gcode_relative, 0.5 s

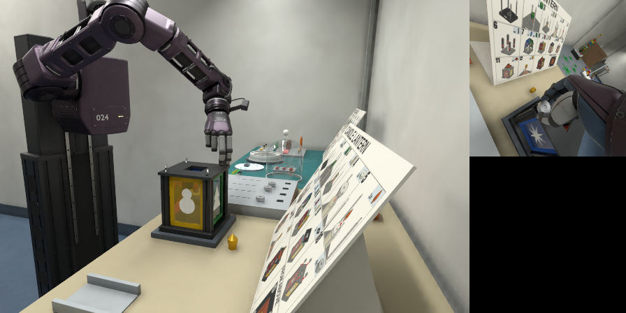R 510 25 136, 1 -2 -100, 63 -78 2, 20, tips 13 22 104, 20 55 106, 5 55 106, -9 36 47, -18 35 42. Base. Camera 900 -563 287, -51 84 -20, 85 52 2

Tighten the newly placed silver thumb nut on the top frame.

G91 G1 X-0.3 Y0.2 Z0.4 A0.2 B0.3 C56.5 S27.1
M100 (thumb) 0.0 -1.1 0.2
M100 (index) 0.1 4.8 0.2
M100 (middle) 0.0 3.3 0.3
M100 (ring) 0.2 -0.5 3.1
M100 (little) -0.3 -1.0 2.1
